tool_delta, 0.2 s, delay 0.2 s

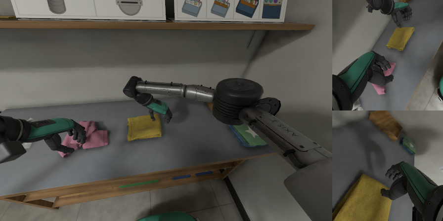R -24 416 392, -3 100 -1, 99 4 16, 43, tips 15 18 124, 21 76 125, 4 77 125, -13 77 121, -27 79 109. L -294 341 194, 0 100 -1, -36 -1 -93, 21, tips 15 -29 125, 21 -65 125, 4 -65 125, -13 -65 122, -28 -67 110. Base. Head -9 34. Camera 1283, 1 68 74, 100 -2 0

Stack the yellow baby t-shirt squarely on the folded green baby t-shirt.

R500497513499501500501t500500500i500500500m500500500r500500500l500500500 L500500500500500500499i500500500m500500499r500500500l500500500 B500500500 E499500
